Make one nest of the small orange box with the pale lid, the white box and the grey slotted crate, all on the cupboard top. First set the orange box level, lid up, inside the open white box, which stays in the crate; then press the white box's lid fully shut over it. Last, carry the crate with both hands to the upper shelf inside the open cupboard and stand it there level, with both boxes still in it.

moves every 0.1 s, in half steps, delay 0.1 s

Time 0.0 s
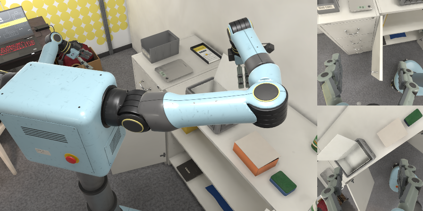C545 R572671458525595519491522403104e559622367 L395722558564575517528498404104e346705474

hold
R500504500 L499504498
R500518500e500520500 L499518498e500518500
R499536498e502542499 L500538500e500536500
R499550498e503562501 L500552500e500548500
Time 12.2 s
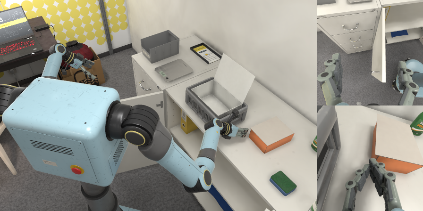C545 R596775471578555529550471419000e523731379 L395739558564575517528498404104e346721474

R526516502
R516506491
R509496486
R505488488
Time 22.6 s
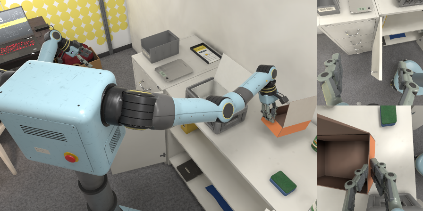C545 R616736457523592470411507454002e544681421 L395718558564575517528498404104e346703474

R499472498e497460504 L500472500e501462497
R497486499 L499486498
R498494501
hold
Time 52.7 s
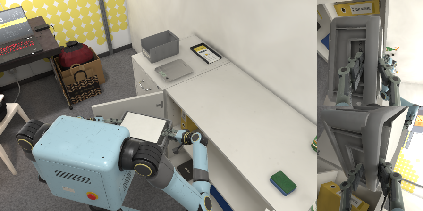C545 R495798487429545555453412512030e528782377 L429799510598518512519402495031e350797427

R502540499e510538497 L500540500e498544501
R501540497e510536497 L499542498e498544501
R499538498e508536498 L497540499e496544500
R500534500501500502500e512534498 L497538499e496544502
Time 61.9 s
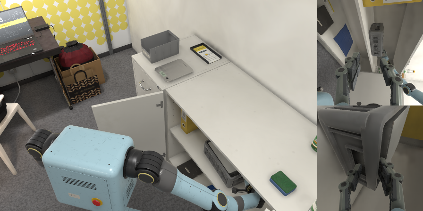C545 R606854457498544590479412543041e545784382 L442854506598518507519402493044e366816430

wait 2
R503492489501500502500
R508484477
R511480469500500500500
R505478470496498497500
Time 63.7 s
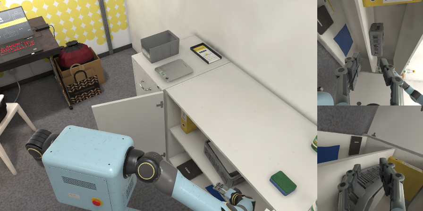C545 R563855432455559567445423531041e549763355 L442854506598518507519402493044e366816430

R435520467500468504500
R457512480499478503500
R479506491
R493502495500496500500
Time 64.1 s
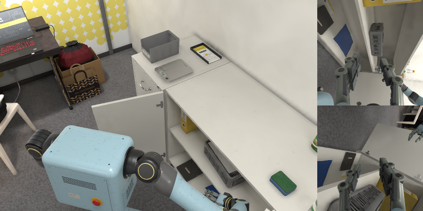C545 R549859425440557556441421518041e546768354 L442854506598518507519402493044e366816430

R499500498
hold
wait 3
R501500502
hold
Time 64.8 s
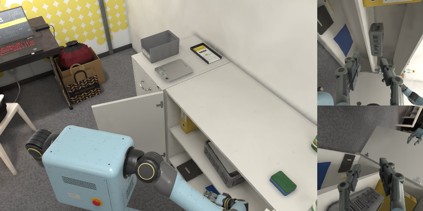C545 R548859425439557555441421517041e545769353 L442854506598518507519402493044e366816430

R500500500
hold
hold
hold
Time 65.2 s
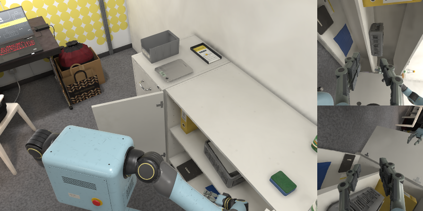C545 R548859425439557555441421517041e545769354 L442854506598518507519402493044e366816430

hold
hold
hold
hold
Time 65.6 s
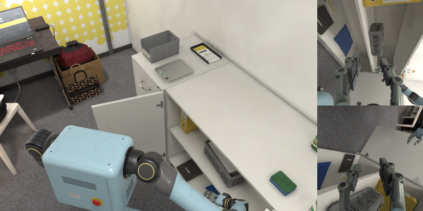C545 R548859425439557555441421517041e545769354 L442854506598518507519402493044e366816430

done
